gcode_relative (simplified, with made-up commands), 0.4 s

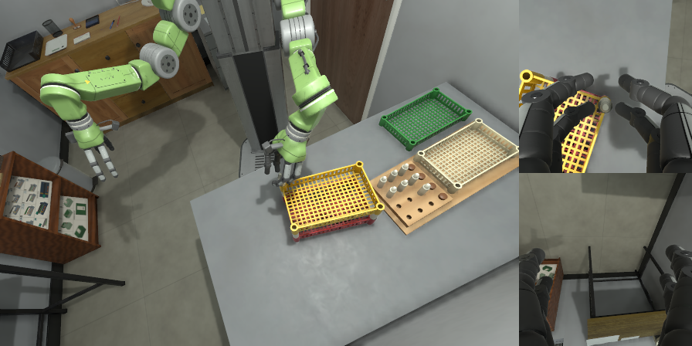R 468 -455 232, 25 -16 -96, 85 51 13, 126, tips 18 -74 147, 18 74 147, -18 74 147, -18 -74 147. L 553 120 212, 25 -43 -87, -87 -50 0, 26, tips 18 21 147, 18 -21 147, -18 -20 146, -18 20 146. Base. Camera 882 189 807, -49 -17 -86, -2 98 -18

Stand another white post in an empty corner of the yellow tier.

T2 G91 G1 X3.3 Y64.6 Z19.1 A0.1 B0.0 C9.0 S26.4
